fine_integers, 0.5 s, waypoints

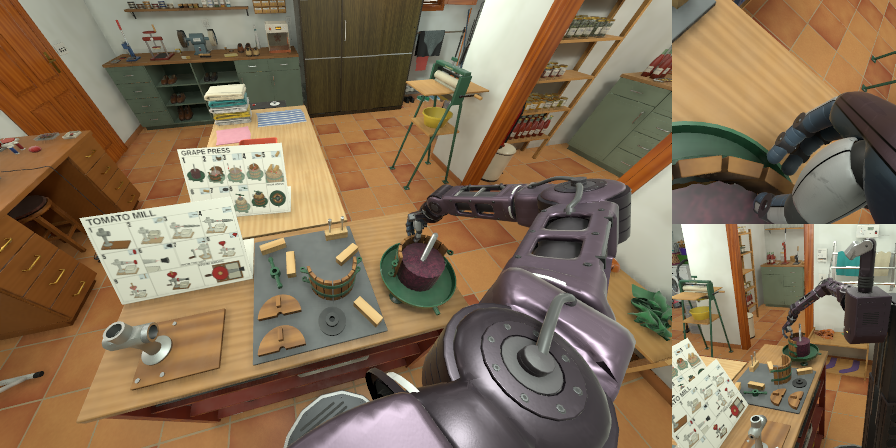R 370 -523 994, -25 11 -96, 87 -41 -28, 22, tips 13 22 104, 20 57 105, 5 57 105, -8 35 53, -18 33 49. Base. Camera 116 -48 1571, 56 -37 -74, -55 -83 0
36989,-52287,99357,-24515,-15512,2325,2214,1288,2196,10436,1988,5653,10520,481,5687,10503,-807,3451,5337,-1811,3302,4881,0,0,0

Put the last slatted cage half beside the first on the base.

37007,-52308,101646,-24518,-15513,2324,2237,1297,2231,10425,1956,5664,10564,480,5652,10588,-806,3384,5510,-1797,3312,4896,-25,4,-2
